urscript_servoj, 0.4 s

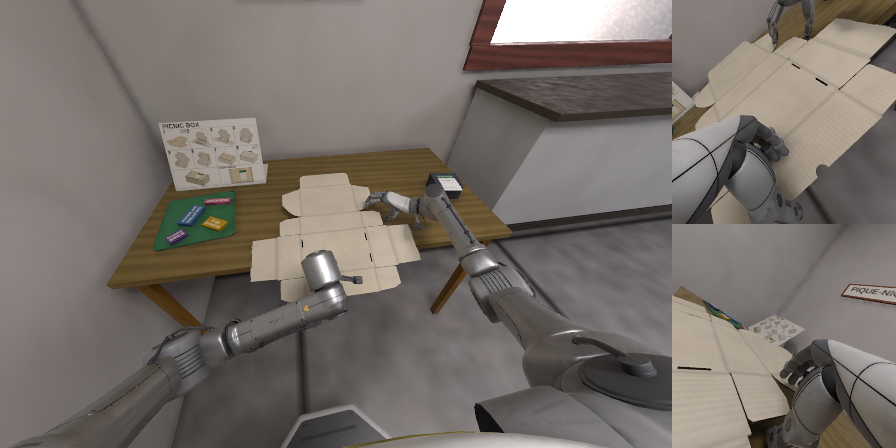R joints 32 33 -5 66 96 -54 -67, 771 -298 841, 38 45 -81, 52 62 59, 69, tips 12 8 134, 25 94 136, 6 93 135, -11 94 131. L joints 36 13 -66 109 10 -96 69, 499 -67 804, -13 3 -99, -98 18 13, 64, tips 12 -11 134, 25 -91 136, 6 -91 135, -11 -92 131. Torso joints 743. Base. Head -11 44. Camera 137 -18 1444, 70 -13 -70, -19 -98 0
servoj([0.5663, 0.5760, -0.0931, 1.1551, 1.6754, -0.9498, -1.1623]) # right
rq_move(85) # right
set_thumb([0.012, 0.008, 0.134]) # right
set_index([0.025, 0.094, 0.136]) # right
set_middle([0.006, 0.093, 0.135]) # right
set_ring([-0.011, 0.094, 0.131]) # right
servoj([0.6211, 0.2264, -1.1570, 1.8968, 0.1777, -1.6727, 1.2092]) # left
rq_move(98) # left
set_thumb([0.012, -0.011, 0.134]) # left
set_index([0.025, -0.091, 0.136]) # left
set_middle([0.006, -0.091, 0.135]) # left
set_ring([-0.011, -0.092, 0.131]) # left
set_torso([0.743])
set_base([0.000, 0.000, 0.0000])
set_head([-0.1874, 0.7733])

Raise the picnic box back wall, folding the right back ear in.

servoj([0.5635, 0.5627, -0.1036, 1.1702, 1.6592, -0.9336, -1.1457]) # right
rq_move(84) # right
set_thumb([0.012, 0.009, 0.134]) # right
set_middle([0.006, 0.094, 0.135]) # right
servoj([0.6291, 0.2225, -1.1456, 1.9132, 0.1871, -1.6965, 1.2055]) # left
rq_move(96) # left
set_middle([0.006, -0.092, 0.135]) # left
set_base([0.000, 0.000, 0.0003])
